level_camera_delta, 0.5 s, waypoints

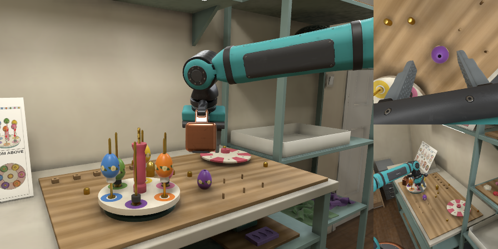R 50 184 758, 4 94 33, 99 0 -11, 64. Base. Camera 318, 0 16 99, 100 -1 0

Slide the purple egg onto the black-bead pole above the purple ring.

R504536501500499500500 B500500500
